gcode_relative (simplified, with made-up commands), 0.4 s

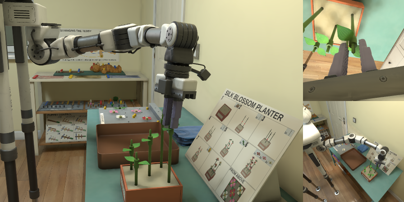R 626 -534 234, -10 -4 -99, 44 -90 -1, 20. Base. Camera 434 -1248 466, 19 95 -23, 98 -19 2

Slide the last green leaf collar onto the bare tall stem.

G91 G1 X0.1 Y-0.1 Z8.8
